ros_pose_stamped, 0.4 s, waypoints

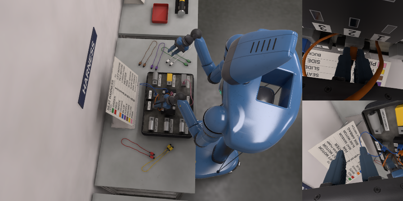R 479 -331 351, 63 38 -68, -76 8 -65, 28. L 479 -4 134, 71 18 -68, -25 97 -1, 13. Base. Camera 172 714 1986, 18 -36 -91, -94 -34 -4
right_pose: {position: {x: 0.4787, y: -0.3308, z: 0.3514}, orientation: {x: -0.670, y: 0.627, z: -0.110, w: 0.383}}
right_gripper: {position: 0.0283}
left_pose: {position: {x: 0.4788, y: -0.0045, z: 0.1342}, orientation: {x: -0.116, y: 0.910, z: 0.046, w: 0.395}}
left_gripper: {position: 0.0126}
base: {forward: 0.0000, left: 0.0000, turn_left: 0.000}

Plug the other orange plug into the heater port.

right_pose: {position: {x: 0.4808, y: -0.3315, z: 0.3509}, orientation: {x: -0.670, y: 0.627, z: -0.109, w: 0.382}}
left_pose: {position: {x: 0.4793, y: -0.0048, z: 0.1332}, orientation: {x: -0.116, y: 0.914, z: 0.044, w: 0.385}}
left_gripper: {position: 0.0276}
base: {forward: 0.0001, left: 0.0000, turn_left: 0.000}
